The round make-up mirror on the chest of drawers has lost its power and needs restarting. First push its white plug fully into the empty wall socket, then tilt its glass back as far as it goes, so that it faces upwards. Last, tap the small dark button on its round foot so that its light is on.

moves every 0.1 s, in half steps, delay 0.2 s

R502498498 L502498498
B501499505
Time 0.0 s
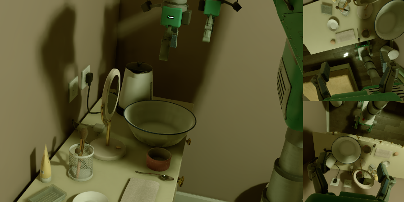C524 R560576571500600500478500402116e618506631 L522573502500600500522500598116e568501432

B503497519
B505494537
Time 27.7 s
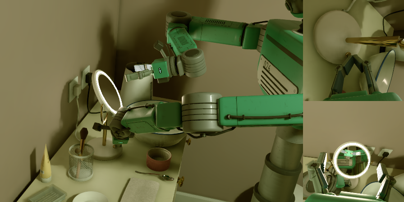C524 R496607546406532514518509598116e539579621 L491674546489574566485433573000e546591454

L552458446
L549456443500502500540
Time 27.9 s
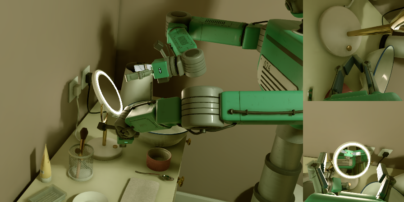C524 R496607546406532514518509598116e539579621 L496671541488574566485433572000e544584447

L545458443500502500540
L539460446500500500540
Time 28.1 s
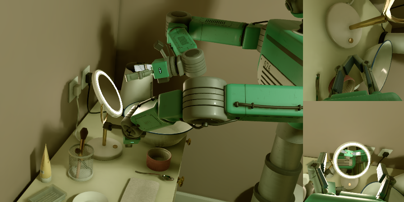C524 R496607546406532514518509598116e539579621 L500668537488574566486433572000e544580444

L533464454500500498540
L528468463500502498540
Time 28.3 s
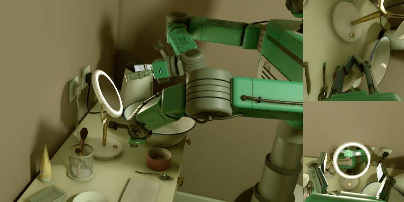C524 R496607546406532514518509598116e539579621 L505663530488574566486433572000e545570435

L521476470500502500540
L516482477500500500540
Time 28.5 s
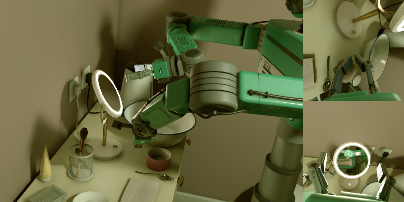C524 R496607546406532514518509598116e539579621 L507660526488574566485433573020e545567433

L510488486500500500540
L505494495500500500540
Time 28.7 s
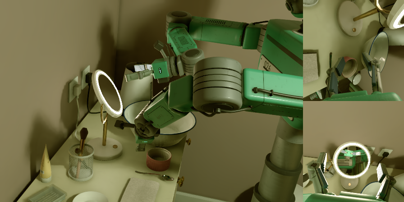C524 R496607546406532514518509598116e539579621 L509658523488574566486433573053e546564430

L502498500500500500529
L502498500
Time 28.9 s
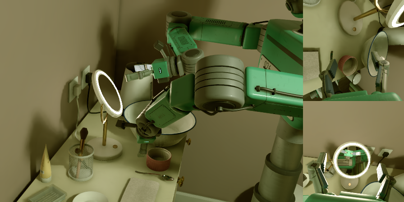C524 R496607546406532514518509598116e539579621 L510657522488574566486433573100e547563428

hold
hold
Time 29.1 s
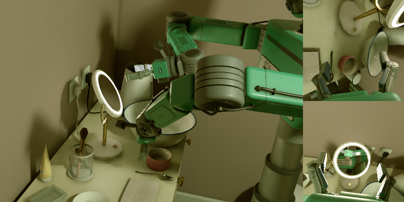C524 R496607546406532514518509598116e539579621 L510657523488574566486433573116e547563429

hold
hold
